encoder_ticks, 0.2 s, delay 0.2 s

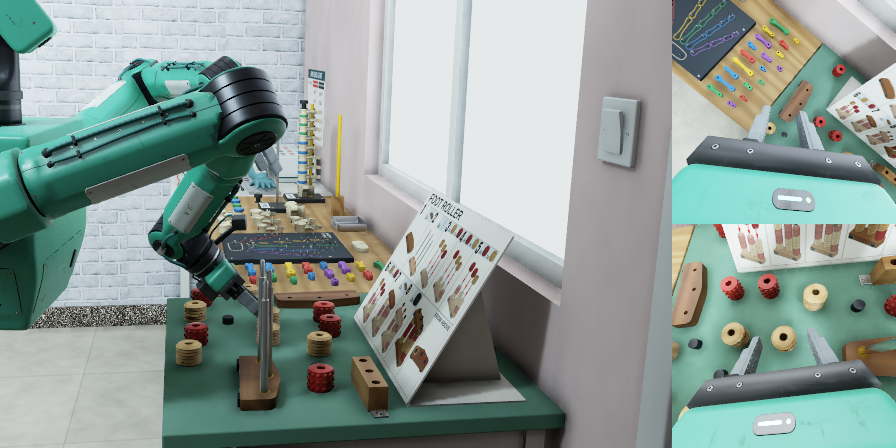R joints 113 -5 -119 122 -131 74 127, 459 108 69, 69 17 -70, 25 -97 1, 68. L joints 146 66 -121 132 86 -97 -85, 469 368 292, 44 33 -84, 61 -80 0, 40. Torso joints 499. Camera 499 -1318 523, 6 98 -20, 100 -6 3
3329,1988,689,3436,560,2886,3493,68,3711,2800,673,3550,3030,948,1082,40,499

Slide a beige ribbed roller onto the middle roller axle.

3326,1985,684,3434,544,2888,3494,68,3713,2799,671,3554,3014,942,1088,40,499
